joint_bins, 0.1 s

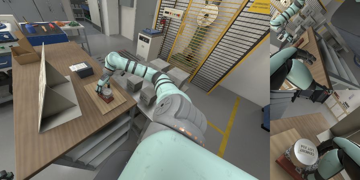R joints 35 65 -19 96 133 -99 -30, 457 -307 930, 1 -1 -100, 8 100 0, 44, tips 13 12 105, 17 68 105, 3 68 105. L joints 51 74 -34 134 125 -79 2, 336 151 1002, 0 1 -100, -3 100 1, 71, tips 12 2 104, 18 -81 105, 3 -81 105. Torso joints 243. Base. Head -55 42. Camera 105 -69 1370, 34 -61 -72, -81 -57 10

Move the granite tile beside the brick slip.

127 128 128 128 128 128 128 93 128 128 128 128 128 128 128 128 128 128 128 128 128 128 128 128 225 128 128 128 128 128 128 128 128 128 128 128 128 128 128 128
